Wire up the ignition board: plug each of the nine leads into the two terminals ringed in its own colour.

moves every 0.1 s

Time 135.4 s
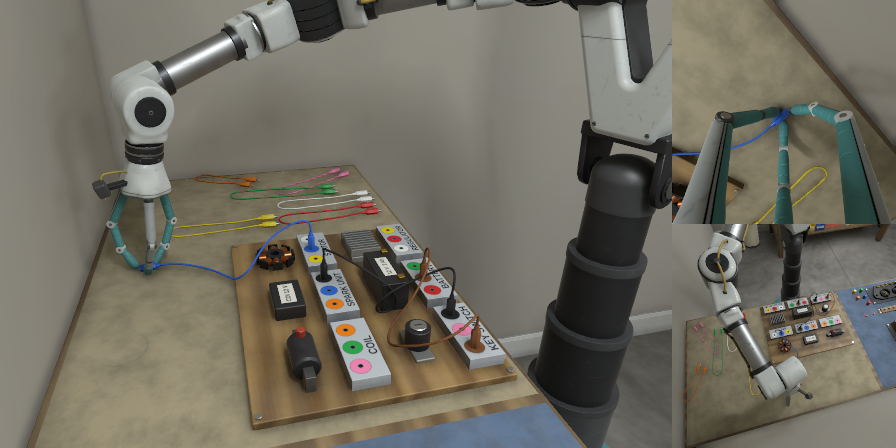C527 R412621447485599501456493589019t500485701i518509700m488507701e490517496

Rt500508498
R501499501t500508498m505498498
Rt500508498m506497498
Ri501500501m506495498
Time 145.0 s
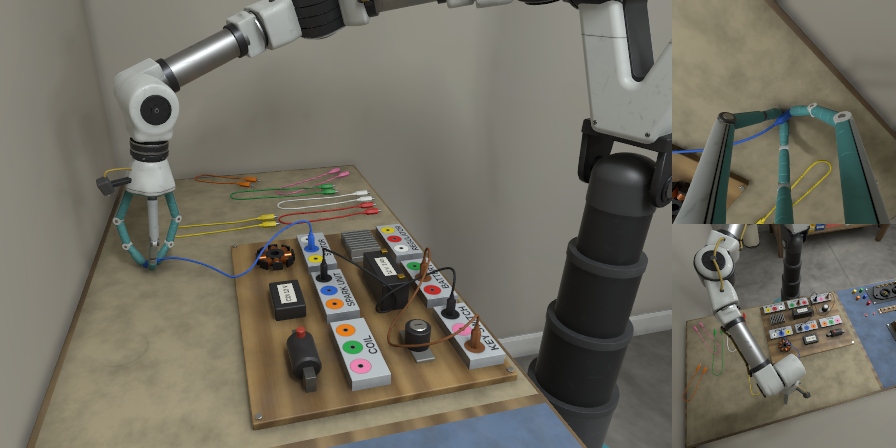C527 R413621448485599501460493592014t500489700i515509699m490507700e490515498

R502492500
R502485500
R504479500t500500499m500498500
R505479499m500498500
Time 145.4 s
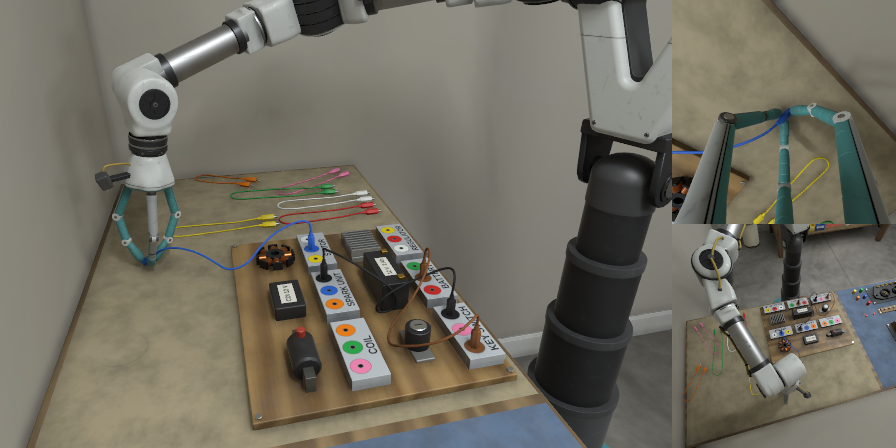C527 R413617448485599501460493591013t500489700i516509700m491506699e490514500

Rt500499499m499498501
hold
Rt500501499m502498500
Rt500503500m503499499
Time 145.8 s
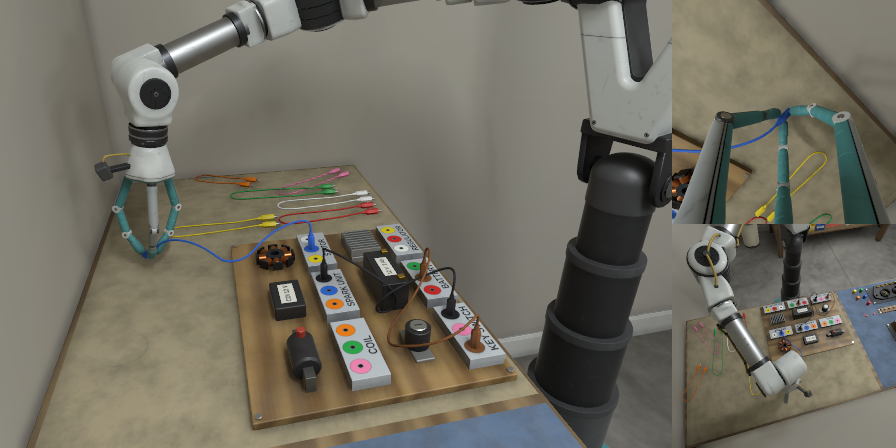C527 R414615448485599501460493592014t500488699i515508700m489505700e491512501

Rm504499499
Rt500503501i496498499m504500498
R502498500t500502501i495498500
Rm502500499
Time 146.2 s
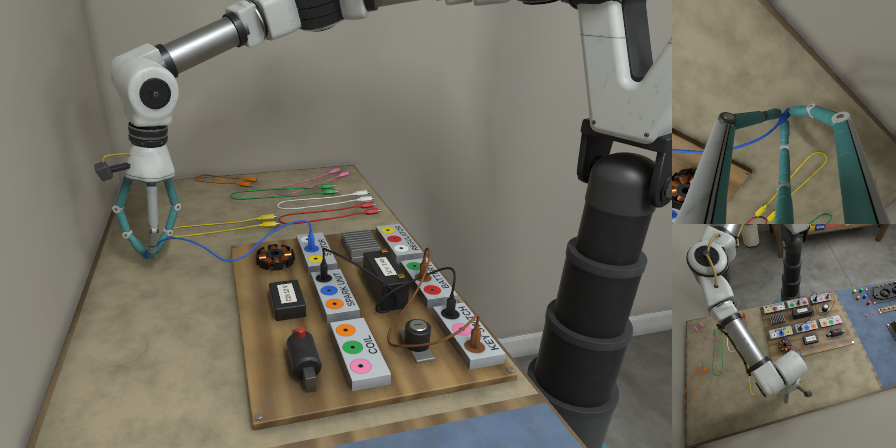C527 R414614448485599501460493592012t500489700i514507700m491506699e491512501

Ri495498500m500499499
Rt500500498i494497498m500498499
Rt500497499i492496497m500497499
Rm500497500
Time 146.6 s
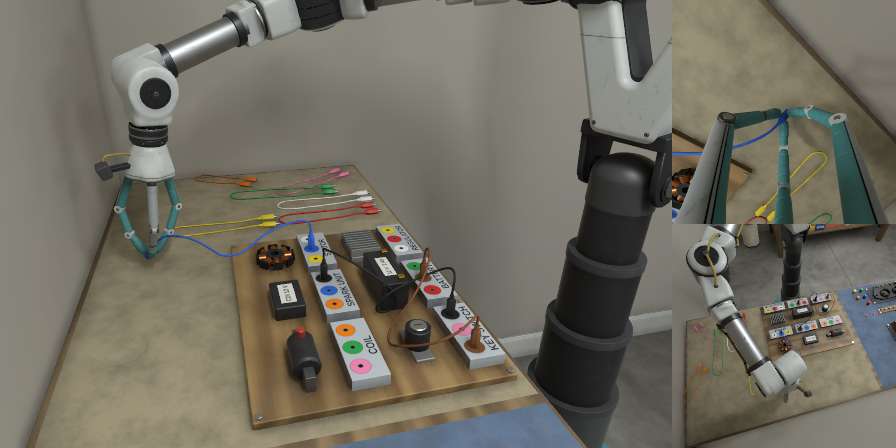C527 R414614448485599501460493592011t500488700i510506700m490505699e491512501

hold
Rt500504500i501500501m502502501
Rt500505499i504501501m505504500
Rt500505499i505501501m506503500
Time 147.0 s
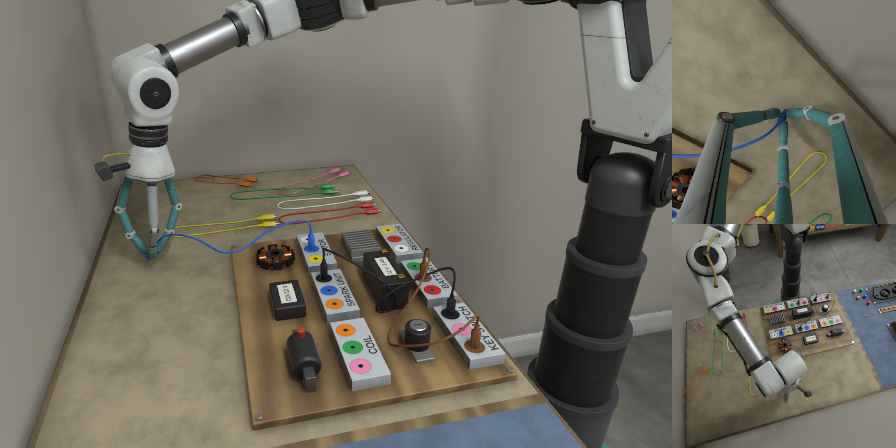C527 R414614448485599501460493592011t500489700i510506700m490506700e491512501

Rt500505499m506501499
Ri500499500m504498499
Rt500502499i496499499m501494498
hold
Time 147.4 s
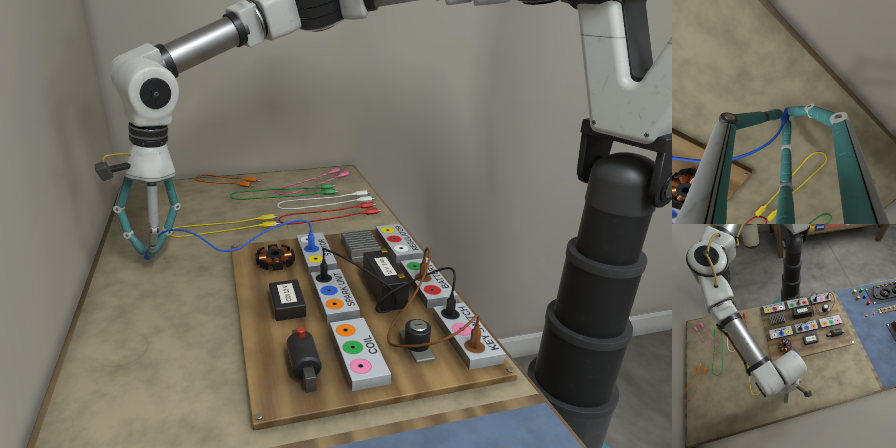C527 R414614448485599501460493592010t500491700i513506700m493508700e491512501

R503497499t500504499i495498498m504494498
R504492499t500510497i491494496m512494496
R506487499t500515495i486490494m519491493
R508483499t500516494i484489493m520489491
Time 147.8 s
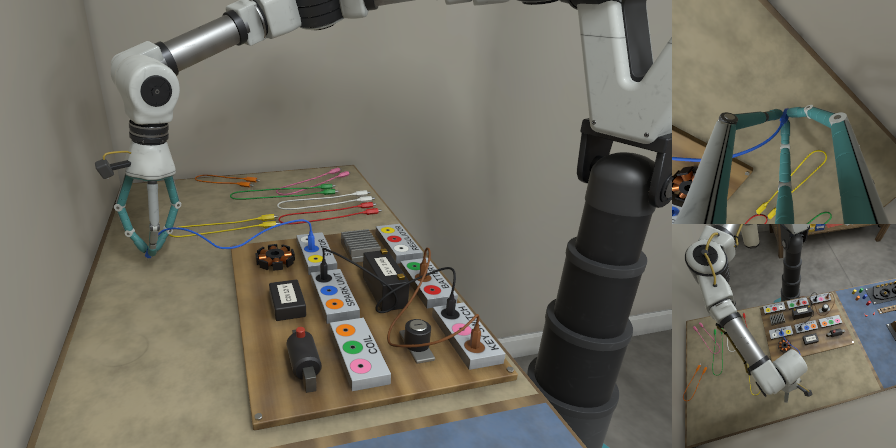C527 R415613448485599501460493591007t500492699i511505699m493507700e491511502

R509483499t500514494i484490493m517489492
R507487499i483492493m515488493
Rt500513495
Ri482492493m514487493
